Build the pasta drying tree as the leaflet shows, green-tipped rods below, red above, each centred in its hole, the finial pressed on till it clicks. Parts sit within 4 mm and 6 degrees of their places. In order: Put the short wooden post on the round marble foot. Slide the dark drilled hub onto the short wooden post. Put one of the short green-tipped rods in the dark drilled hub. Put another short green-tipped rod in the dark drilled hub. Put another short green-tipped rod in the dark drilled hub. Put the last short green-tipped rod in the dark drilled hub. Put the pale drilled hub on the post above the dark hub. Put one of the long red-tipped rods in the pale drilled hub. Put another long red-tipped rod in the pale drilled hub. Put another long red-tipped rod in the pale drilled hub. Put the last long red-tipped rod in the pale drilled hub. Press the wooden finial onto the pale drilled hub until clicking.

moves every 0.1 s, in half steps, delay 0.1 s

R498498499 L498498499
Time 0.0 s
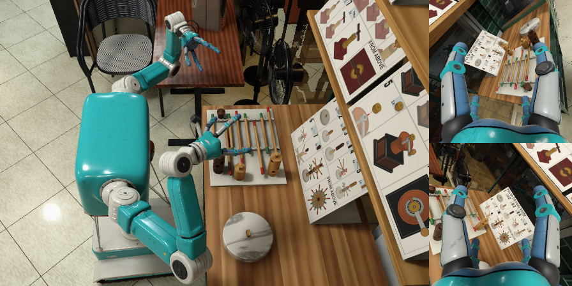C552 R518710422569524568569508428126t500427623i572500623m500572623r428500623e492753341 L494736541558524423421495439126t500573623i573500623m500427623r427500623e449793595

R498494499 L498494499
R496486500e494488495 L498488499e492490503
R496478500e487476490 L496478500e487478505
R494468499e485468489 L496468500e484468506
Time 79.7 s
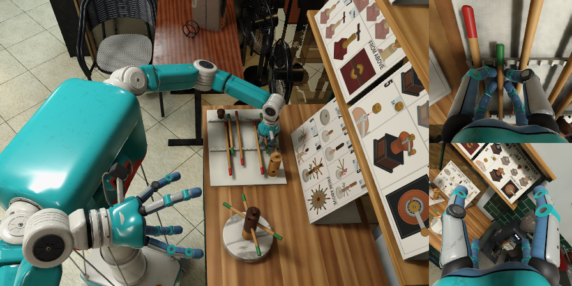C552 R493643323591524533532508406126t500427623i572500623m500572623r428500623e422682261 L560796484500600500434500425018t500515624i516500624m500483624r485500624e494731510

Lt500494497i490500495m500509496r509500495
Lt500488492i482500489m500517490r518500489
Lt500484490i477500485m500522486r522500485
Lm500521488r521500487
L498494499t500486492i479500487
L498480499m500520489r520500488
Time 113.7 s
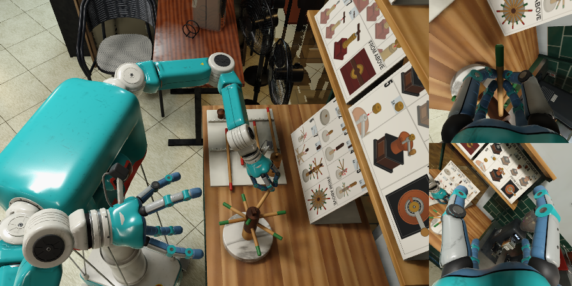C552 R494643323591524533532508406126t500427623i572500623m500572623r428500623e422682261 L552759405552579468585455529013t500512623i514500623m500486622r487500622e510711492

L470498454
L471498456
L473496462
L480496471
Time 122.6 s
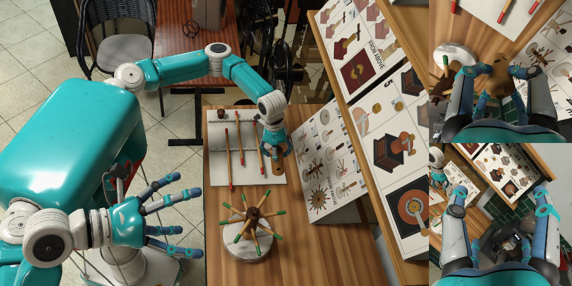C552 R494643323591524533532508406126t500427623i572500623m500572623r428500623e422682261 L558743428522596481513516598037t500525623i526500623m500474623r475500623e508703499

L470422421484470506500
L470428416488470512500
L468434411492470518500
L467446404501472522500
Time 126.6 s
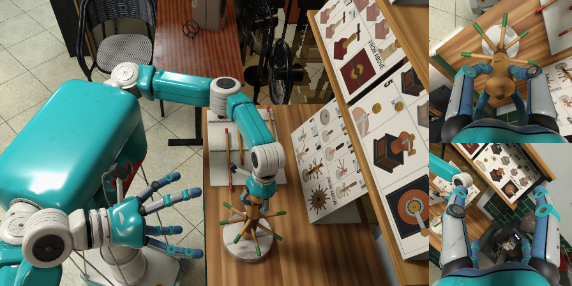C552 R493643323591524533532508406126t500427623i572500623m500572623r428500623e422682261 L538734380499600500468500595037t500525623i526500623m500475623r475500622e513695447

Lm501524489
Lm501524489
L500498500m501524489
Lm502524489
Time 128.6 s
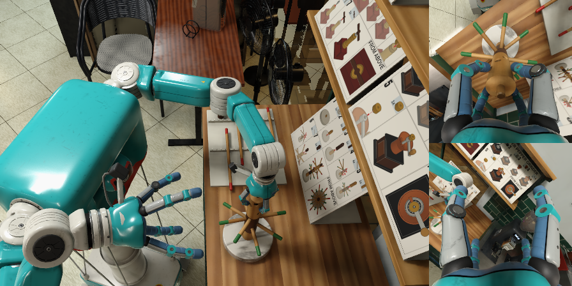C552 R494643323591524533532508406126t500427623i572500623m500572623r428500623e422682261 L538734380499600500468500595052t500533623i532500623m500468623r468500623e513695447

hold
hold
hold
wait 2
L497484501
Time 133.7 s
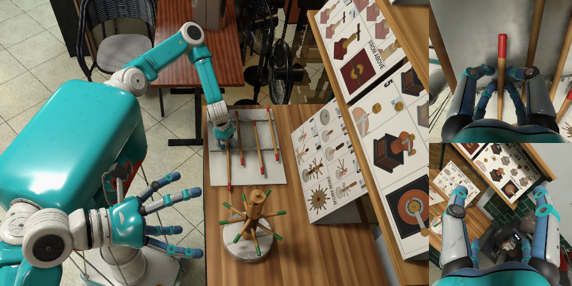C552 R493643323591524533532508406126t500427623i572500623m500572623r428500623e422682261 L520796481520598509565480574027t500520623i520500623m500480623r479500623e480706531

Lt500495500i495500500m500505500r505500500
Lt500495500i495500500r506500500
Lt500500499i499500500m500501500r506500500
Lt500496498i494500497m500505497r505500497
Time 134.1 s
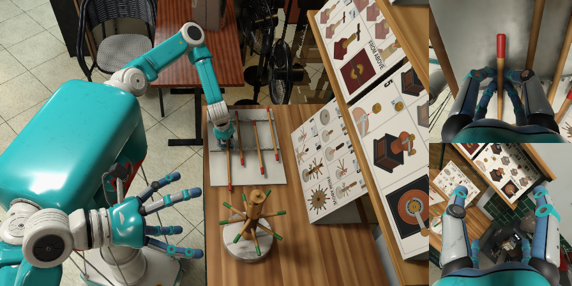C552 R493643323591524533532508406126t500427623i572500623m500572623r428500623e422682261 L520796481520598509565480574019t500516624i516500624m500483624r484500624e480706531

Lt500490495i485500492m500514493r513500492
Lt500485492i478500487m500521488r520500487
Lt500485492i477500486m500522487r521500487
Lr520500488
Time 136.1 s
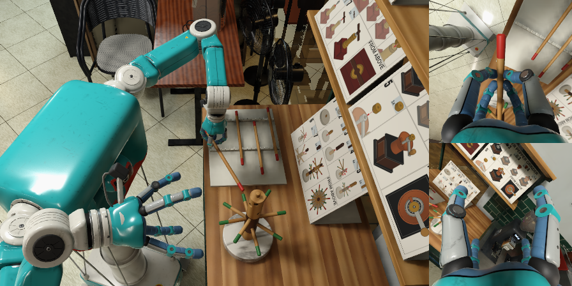C552 R494643323591524533532508406126t500427623i572500623m500572623r428500623e422682261 L503746443495600499524502597014t500514622i514500623m500486622r487500622e497693515

L478448453502486490500
L486470474
L494488493499498497500m501521487
Lm501521487r519500489
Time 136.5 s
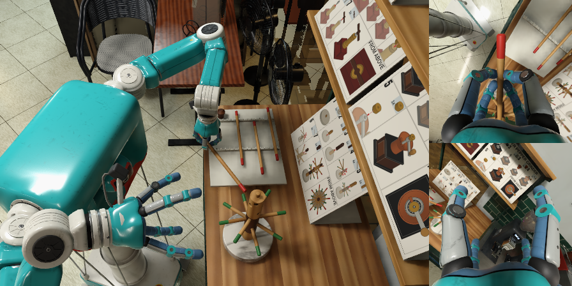C552 R493643323591524533532508406126t500427623i572500623m500572623r428500623e422682261 L500739436500600500518500598014t500514622i514500623m500486622r487500622e502690508

Lm501521488
L498498499m501521488
Lm502521488
Re494496495 L502508496m502521487
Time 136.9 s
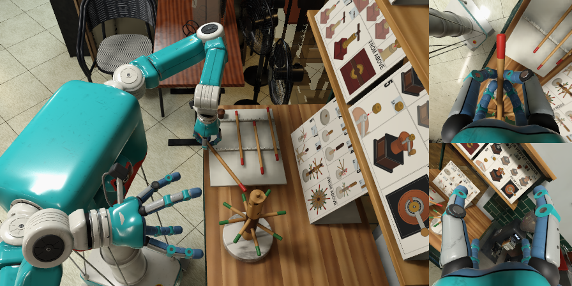C552 R494643323591524533532508406126t500427623i572500623m500572623r428500623e422682261 L500739436500600500518500598014t500514622i514500623m500486622r487500622e502690508

L506528492500498500500m502521487
L509536484m502521487
L512530479m502521487
L512516483m502521487
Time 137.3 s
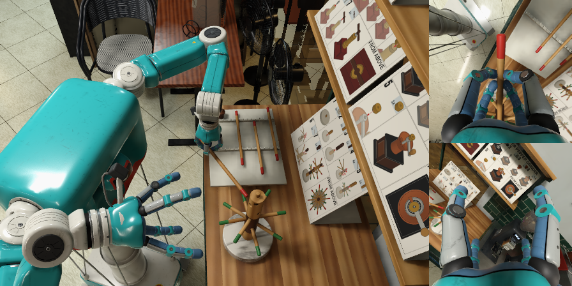C552 R494643323591524533532508406126t500427623i572500623m500572623r428500623e422682261 L502746433500600500517500598014t500514622i514500623m500486622r487500622e504694505

Lm502521487
L498498499m502521487
Lm502521487
Li478499486m502521487r519499489
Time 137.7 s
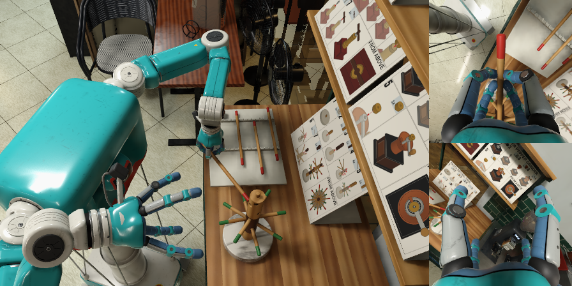C552 R493643323591524533532508406126t500427623i572500623m500572623r428500623e422682261 L503747432500600500517500598014t500514622i514500623m500486622r487500622e505694504

L501498498m502521487r519499489
L502498495i478499486m502521487r519499489
L503498493i478499486m502521487r519499489
L505496494i478499486m502521487r519499489
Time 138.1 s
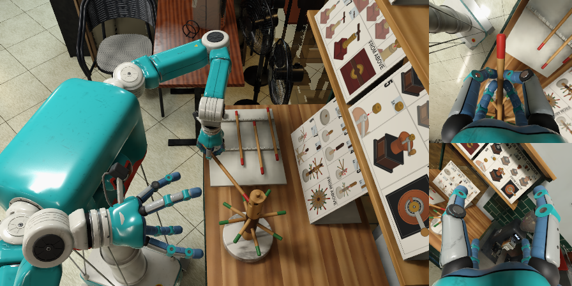C552 R493643323591524533532508406126t500427623i572500623m500572623r428500623e422682261 L503747431500600500517500598014t500514622i514500623m500486622r487500622e506695503

L506496492i478499486m502521487r519499489
L504496491i478499486m502521487r519499489
L504498491i478499486m502521487r519499489
L503498493i478499486m502521487r519499489
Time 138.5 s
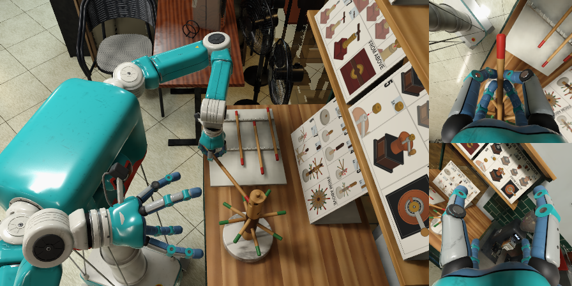C552 R494643323591524533532508406126t500427623i572500623m500572623r428500623e422682261 L505747429500600500517500599014t500514622i514500623m500486622r487500622e507695501

L503498493i478499486m502521487r519499489
L506496492i478499486m503521487r519499489
L506496492i478499486m503521487r519499489
L504496491t501487493i478499486m503521487r519499489
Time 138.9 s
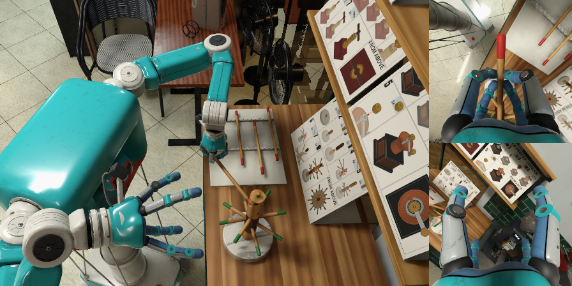C552 R494643323591524533532508406126t500427623i572500623m500572623r428500623e422682261 L506747427500600500517500599014t500514622i513500623m500486622r487500622e507695499

L504498491t501487493i478499486m503521487r519499489
L504498491t501487493i478499486m503521487r519499489
L503496493t501487493i478499486m503521487r519499489
L505496494t501487493i478499486m503521487r519499489
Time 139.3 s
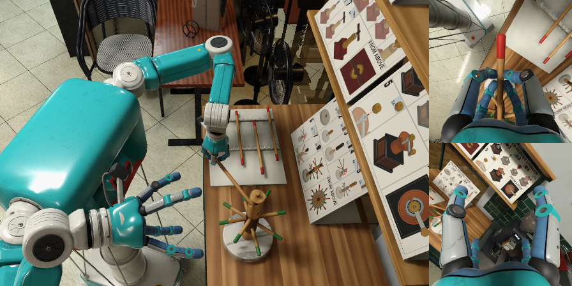C552 R494643323591524533532508406126t500427623i572500623m500572623r428500623e422682261 L507747425500600500517500599014t500514622i513500623m500486622r487500622e508696498

L504496495502500501500t501487493i478499486m503521487r519499489
Lt501487493i478499486m503521487r519499489
L498498499t501487493i478499486m503521487r519499489
Lt501487493i478499486m503521487r518499489
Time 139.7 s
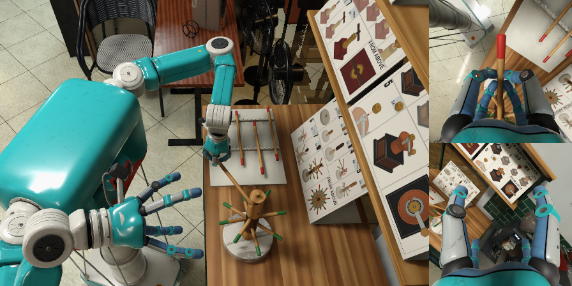C552 R494643323591524533532508406126t500427623i572500623m500572623r428500623e422682261 L508747424499600501517499599014t500514622i513500623m500486622r487500622e509696496

Lt501487493i478499486m503521487r518499489
Lt501487493i478499486m503521487r518499490
L501496498t500486492i479500487r520500488
L510496483
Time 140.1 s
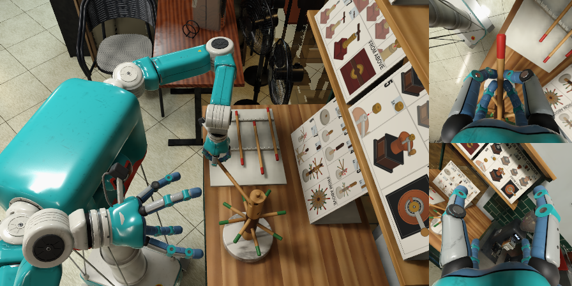C552 R494643323591524533532508406126t500427623i572500623m500572623r428500623e422682261 L508747424499600501517499598014t500514622i514500623m500486622r487500622e509696496

L522498466
L529498456
L531498455
L530496454
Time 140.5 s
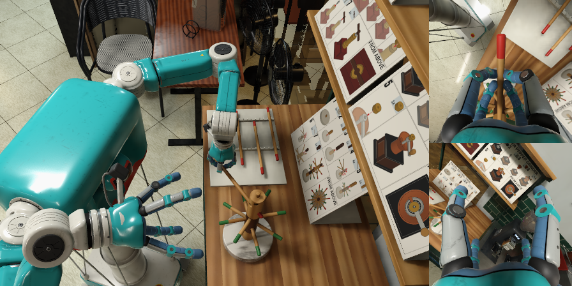C552 R494643323591524533532508406126t500427623i572500623m500572623r428500623e422682261 L514747416499600501517499598014t500514622i514500623m500486622r487500622e512697488

L530496454
L530496454
L531498455
L531498455
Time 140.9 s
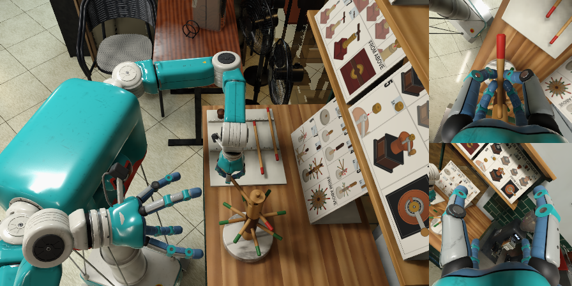C552 R494643323591524533532508406126t500427623i572500623m500572623r428500623e422682261 L521747406499600501517499598014t500514622i514500623m500486622r487500622e514697477

L530498454
L526496457
L523496464
L514496480
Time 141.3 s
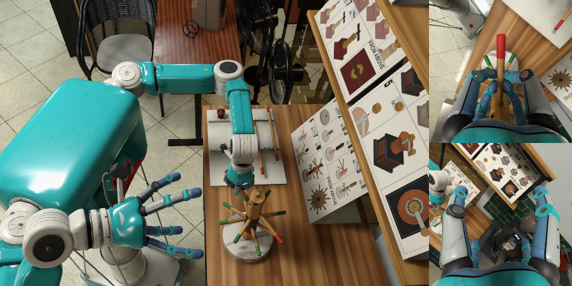C552 R494643323591524533532508406126t500427623i572500623m500572623r428500623e422682261 L527747397499600502517499598014t500514622i514500623m500486622r487500622e515698467

hold
hold
hold
Lt500489494i483500490m500516491r516500491
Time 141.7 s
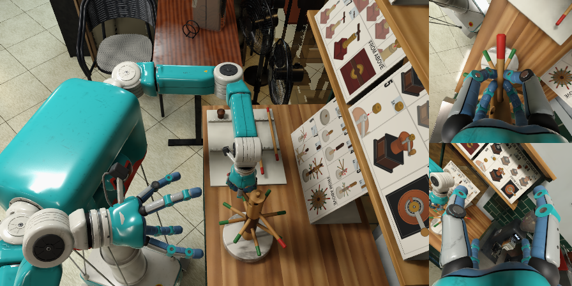C552 R494643323591524533532508406126t500427623i572500623m500572623r428500623e422682261 L527747396500600501517499598014t500514622i514500623m500486622r487500622e515698467

Lt500496498i494500497m500506497r506500497
Lt500501500i501500500m500499500r499500500
Lt500502500i502500500m500498500r498500500
Lt500503500i503500500m500497500r497500500
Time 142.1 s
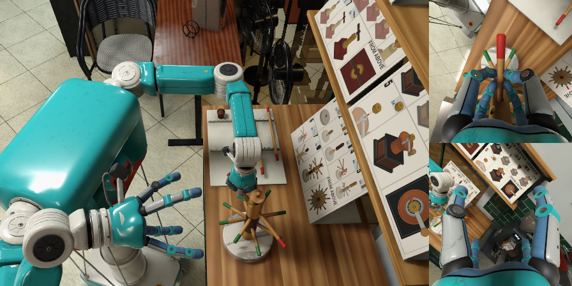C552 R494643323591524533532508406126t500427623i572500623m500572623r428500623e422682261 L527747396500600501517499598019t500516622i516500623m500484623r485500623e515698467

L498498499t500504500i503500500m500497500r496500500
Lt500509500i509500500m500492500r491500500
hold
Lt500504500i506500500m500495500
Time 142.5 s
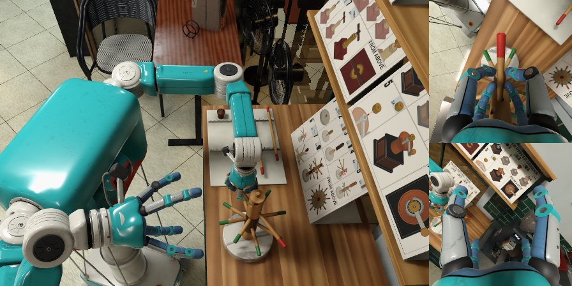C552 R494643323591524533532508406126t500427623i572500623m500572623r428500623e422682261 L527747396500600501517499598033t500524622i523500623m500477623r478500623e515698467

Li502500500
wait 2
L497494503
L490476513
L482460525
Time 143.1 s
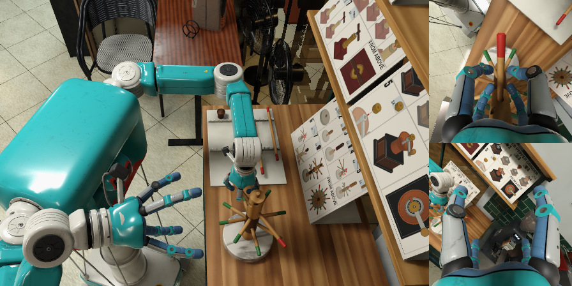C552 R494643323591524533532508406126t500427623i572500623m500572623r428500623e422682261 L527746396500600501517499598036t500524623i525500623m500475623r475500623e515697468

L476456538498500499500
L474462552497502497500
L485476577490506489500
L498490598485510484500
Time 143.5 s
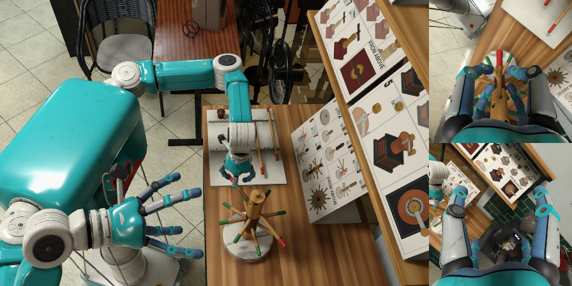C552 R494643323591524533532508406126t500427623i572500623m500572623r428500623e422682261 L523738408504600497519502598036t500524623i525500623m500475623r475500623e514694481

L505502610488514479500
L507512611495516478500
L508520609505516480500
L509528607510516483500
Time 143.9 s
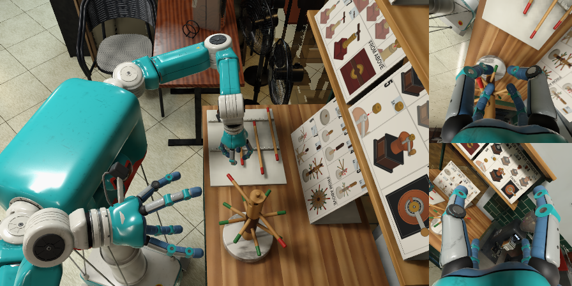C552 R493643323591524533532508406126t500427623i572500623m500572623r428500623e422682261 L525740428517598491529504596036t500524623i525500623m500475623r475500623e503694507

L510534605516516483500
L509538603520516485500e443486564
L505542601521514488500
L505544601522514490500
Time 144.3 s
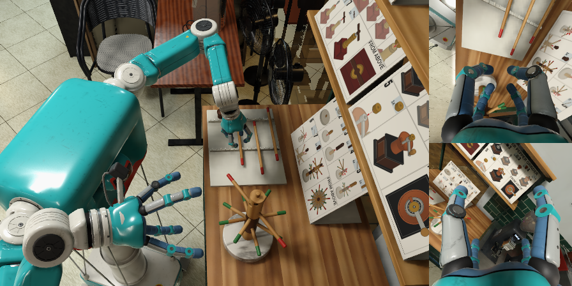C552 R494643323591524533532508406126t500427623i572500623m500572623r428500623e422682261 L527748451528596500540489591036t500524623i525500623m500475623r475500623e491692522

L505546601521514492500
L503548600520512494500
L501548599518512495500
L499546598515514496500
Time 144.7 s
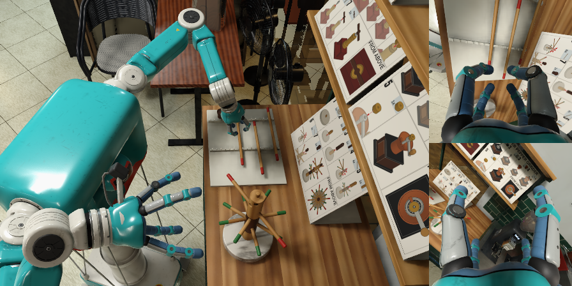C552 R493643323591524533532508406126t500427623i572500623m500572623r428500623e422682261 L529760475534593512548472583036t500524623i525500623m500475623r475500623e479690531

L498546602510514498500
L495544603503512497500
L494540605498512499500
L491536601493514501500
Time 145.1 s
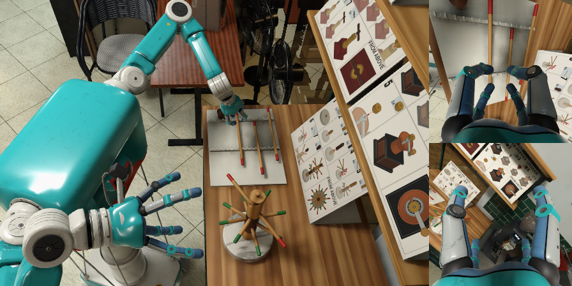C552 R493643323591524533532508406126t500427623i572500623m500572623r428500623e422682261 L529769495537592512555468577036t500524623i525500623m500475623r475500623e466684537

L493528589488512501500
L494520567487508499500
L496510538492504499500
hold
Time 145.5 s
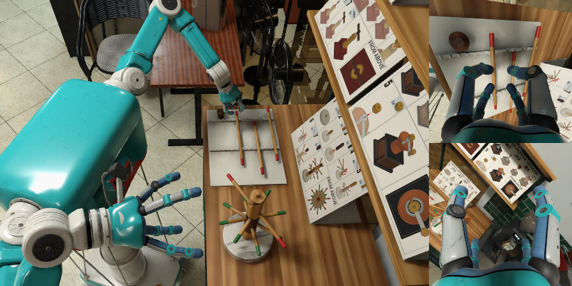C552 R493643323591524533532508406126t500427623i572500623m500572623r428500623e422682261 L527775512537593503561473575036t500524623i525500623m500475623r475500623e458679538

hold
hold
hold
hold
L500516489i497500499m500502500r502500500
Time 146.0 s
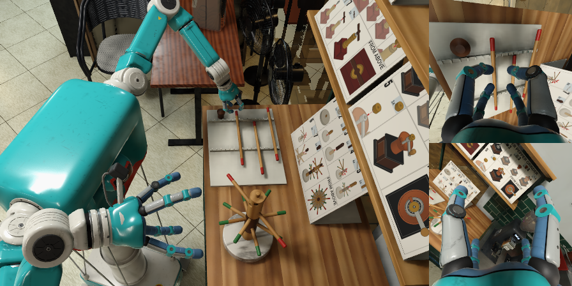C552 R493643323591524533532508406126t500427623i572500623m500572623r428500623e422682261 L528775512537593502561474575036t500524623i525500623m500475623r475500623e458679538

L503540475t500494498i490500496m500509497r509500497
L505558465t500499500i497500499m500503499r502500499
L506564463t500493498i491500497m500510496r509500497
L506560472t500501501i501500501m500500501r500500501
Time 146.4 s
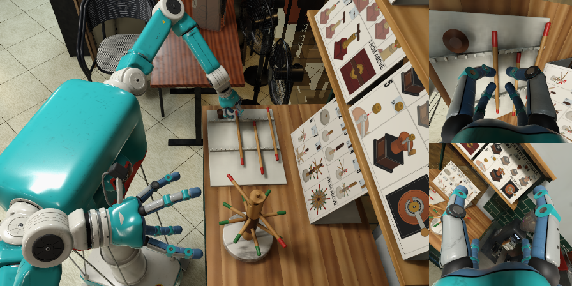C552 R493643323591524533532508406126t500427623i572500623m500572623r428500623e422682261 L528784506537593502561474575028t500521622i519500621m500480621r480500621e466688538

L509548484t500495499i493500498m500507498r507500498
L511540494t500504502i506500503m500494503r495500503
L512532499r495500502
L507518499
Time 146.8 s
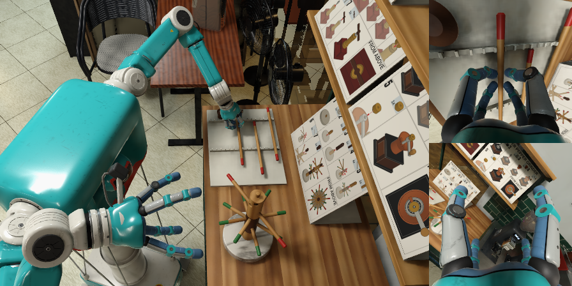C552 R493643323591524533532508406126t500427623i572500623m500572623r428500623e422682261 L530795503537593502561474575025t500520622i518500622m500482622r482500622e471696536

hold
hold
hold
L501496503t500495500i495500500m500505500r504500500
hold
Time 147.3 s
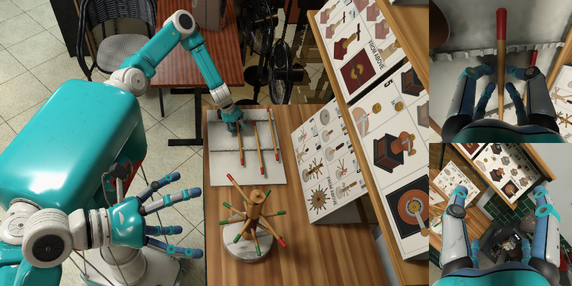C552 R493643323591524533532508406126t500427623i572500623m500572623r428500623e422682261 L531797503537593502561474575032t500523623i522500623m500478623r478500623e471697536

Lt500494500i494500500m500506500r504500500
Lt500495500i494500500m500506500r505500500
Lt500495500i494500500m500506500
Lt500499499i496500499m500506499r505500500
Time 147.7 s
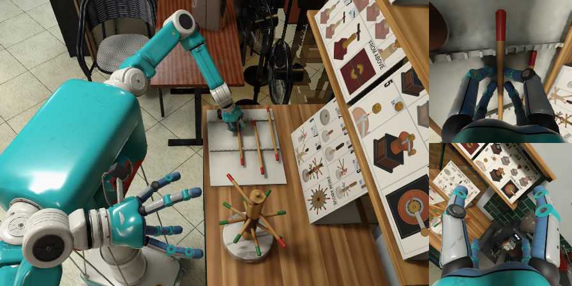C552 R493643323591524533532508406126t500427623i572500623m500572623r428500623e422682261 L531797503537593502561474575019t500516624i516500624m500484624r483500623e471697536

Lt500496498i494500497m500506497r505500498
Lt500490495i486500492m500514492r513500493
Lt500484492i479500487m500521487r520500488
Lt500483490i478500486m500522486r522500486
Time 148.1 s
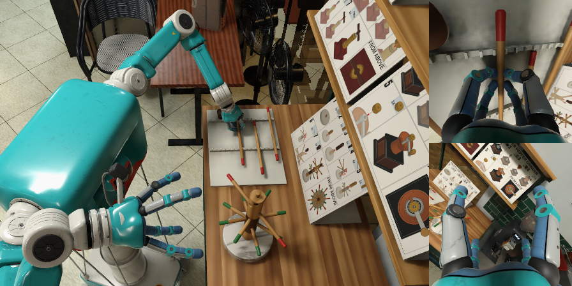C552 R493643323591524533532508406126t500427623i572500623m500572623r428500623e422682261 L531797503537593502561474575014t500515623i513500623m500487623r485500623e471697536

L499494502t500484491i479500487m500521487r521500487
L500480500r520500488
L499466497
L500458491500498500500
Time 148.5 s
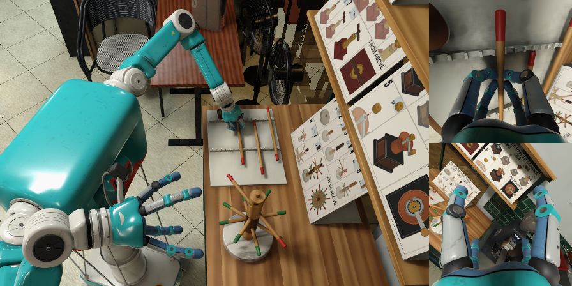C552 R494643323591524533532508406126t500427623i572500623m500572623r428500623e422682261 L531794503537593502561474575013t500514623i513500622m500487622r486500622e470694537

L499454482501494503500
L502446457500484504500e516486490
L503440431501472507500
L498434416500466509500
